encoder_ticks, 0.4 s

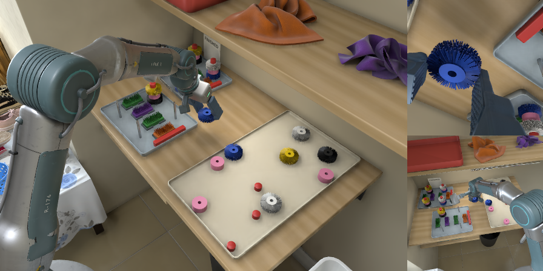R joints -23 28 92 -3 35 4, 655 259 107, 39 14 -91, -36 93 -1, 53. Torso joints 25. Base. Camera 155 -412 816, 43 57 -70, 79 -61 -1
1786,2369,3097,2019,2443,2090,53,25,0,0,2048

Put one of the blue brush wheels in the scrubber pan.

1665,2399,3019,1927,2501,2308,44,25,0,0,2048
